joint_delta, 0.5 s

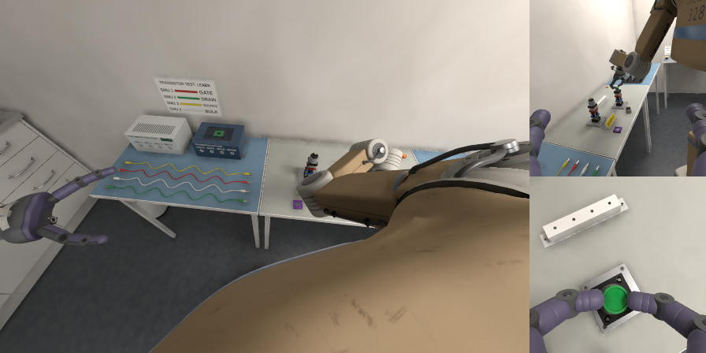R joints 36 -8 80 104 54 -57 12, 237 -622 148, 19 -46 -86, -92 -39 0, 19, tips 0 -20 130, 0 16 131. L joints 57 42 -47 71 -83 56 98, 376 160 431, -23 -97 -7, -96 24 -12, 126, tips 0 75 146, 0 -74 147. Torso joints 736. Base. Camera 79 -35 746, 50 -29 -81, -50 -87 0

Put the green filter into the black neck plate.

R501495504496487505511486t500503499i500496498 L500500500500500500500500 B500500500
